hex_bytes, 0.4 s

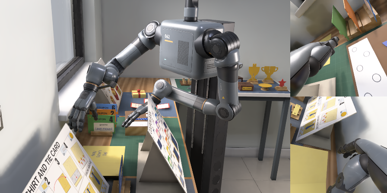R -235 526 1193, 2 100 3, -48 4 -88, 96, tips 17 -13 122, 29 106 123, 6 107 125, -18 107 121. L -4 648 1450, 3 100 -6, 94 0 34, 27, tips 58 -103 74, 33 -140 100, 6 -153 101, -22 -145 97. Base. Camera 717, 0 32 95, 100 -1 0

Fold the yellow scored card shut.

8E3A9AB9381B7EE58E000800800800800800800800800800800800800800800800800800800B7E800800800800800800800800800800800800800800800
